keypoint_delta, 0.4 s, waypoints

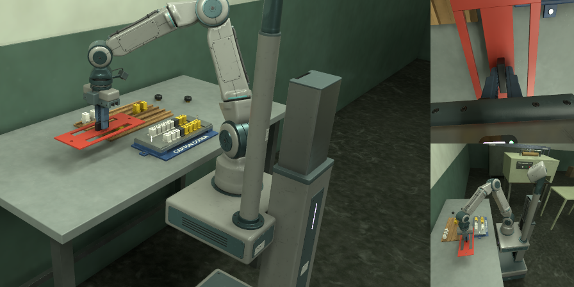R -313 620 1395, -1 100 -1, 82 0 -57, 11. Base. Camera 723, 3 43 90, 100 -7 0

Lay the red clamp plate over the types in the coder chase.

R590498556511500494492500507 B500500500
